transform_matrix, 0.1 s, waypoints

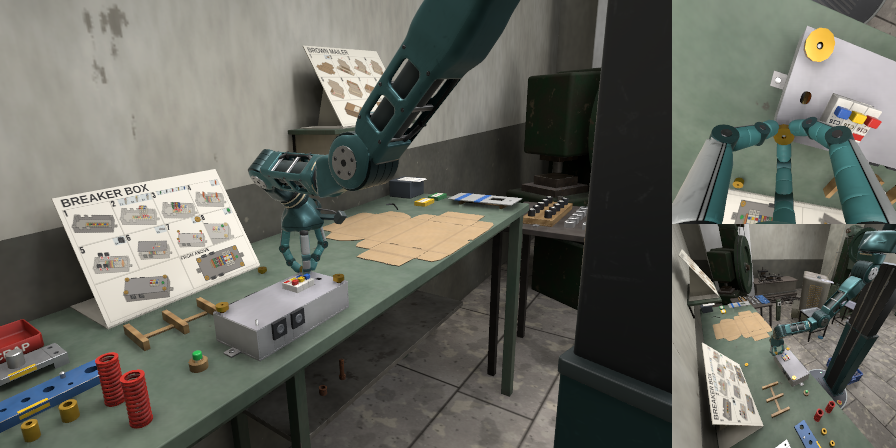R 567 -9 75, 0 0 -100, -3 100 0, 17, tips 0 -16 150, 13 8 151, -16 9 151. Base. Camera -240 488 433, 78 -57 -27, -60 -80 -6
matrix: -1.000 -0.026 -0.001 0.567 -0.026 1.000 -0.002 -0.009 0.001 -0.002 -1.000 0.075; gripper: 0.017; thumb: 0.000 -0.016 0.150; index: 0.013 0.008 0.151; middle: -0.016 0.009 0.151
base: 0.000 0.000 0.000

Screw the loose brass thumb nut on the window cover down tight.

matrix: -0.999 -0.032 0.001 0.568 -0.032 0.999 -0.001 -0.010 -0.001 -0.001 -1.000 0.078; gripper: 0.018; thumb: 0.000 0.010 0.135; index: -0.019 -0.009 0.125; middle: 0.019 -0.012 0.121
